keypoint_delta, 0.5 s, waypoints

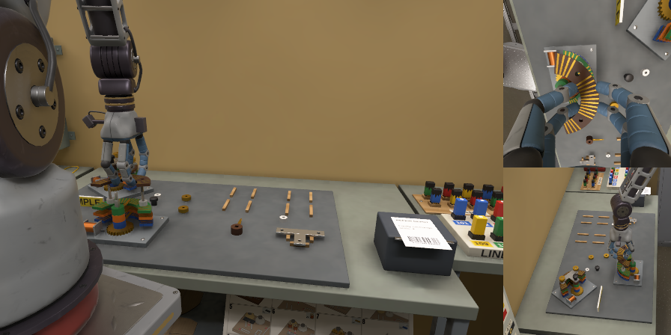R -276 258 730, 1 100 0, 18 0 98, 25, tips 18 -21 146, 18 20 146, -18 21 146, -18 -20 146. Base. Camera 388, 0 31 95, 100 -1 0

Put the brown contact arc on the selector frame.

R498505498502500514497500485t501512495i500481493m500480492r500520492 B500500500
